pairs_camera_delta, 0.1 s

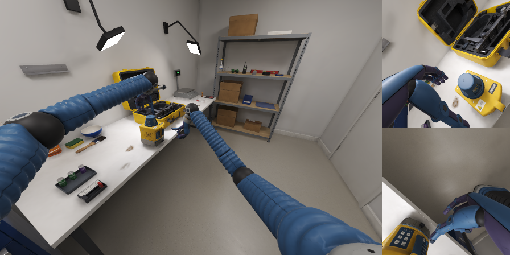R -116 38 936, -81 32 50, 45 87 17, 36, tips 16 6 144, 15 79 142, 6 34 81, -9 31 70. L -296 -113 866, -1 87 50, 78 32 -53, 108, tips 15 20 141, 23 -103 142, 6 -103 142, -10 -104 137. Camera 625, 1 -87 -49

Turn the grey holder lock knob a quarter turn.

R: position x=+0 y=+0 z=+0 grip=+1 thumb thumb_x=-1 thumb_y=-2 thumb_z=-1 index index_x=+0 index_y=+0 index_z=+0 middle middle_x=+0 middle_y=+0 middle_z=-1 ring ring_x=+0 ring_y=+0 ring_z=-1 | L: position x=+2 y=+0 z=-5 rotation rx=-0.4 ry=+0.1 rz=-0.1 grip=-1 thumb thumb_x=+0 thumb_y=+0 thumb_z=+0 index index_x=+0 index_y=+0 index_z=+0 middle middle_x=+0 middle_y=+0 middle_z=+0 ring ring_x=-1 ring_y=+0 ring_z=+0
